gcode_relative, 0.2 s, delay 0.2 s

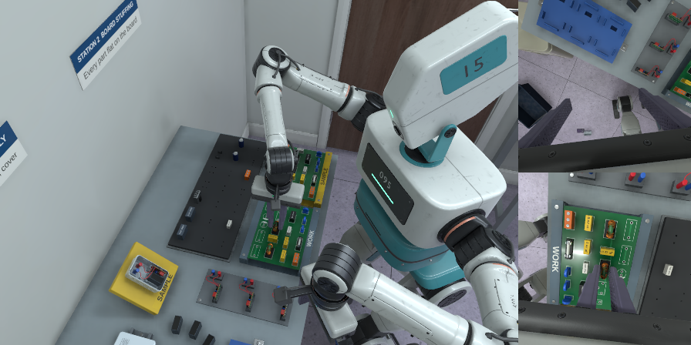R 381 -108 47, 0 0 -100, 82 -58 0, 18. L 436 250 190, 0 0 -100, 0 -100 0, 128. Base. Camera 659 508 1040, -23 -62 -75, -94 34 0

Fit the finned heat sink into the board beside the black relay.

T1 G91 G1 X14.7 Y-16.7 Z2.5 A0.0 B-0.1 C0.0 S35.0
